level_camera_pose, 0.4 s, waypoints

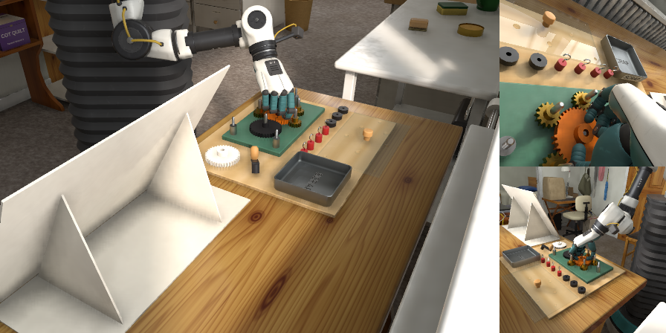R 75 525 1005, 0 100 0, 40 0 -91, 17, tips 17 24 106, 17 69 107, 6 43 74, -10 40 66, -22 39 60. Base. Camera 550, 0 56 83, 100 -1 0
R519631501500600500540500409017t500500500i500500500m500500500r500500500l500500500 B500500500

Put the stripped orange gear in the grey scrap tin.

R519632501500600500540500409011t500504500i500496501m501500500
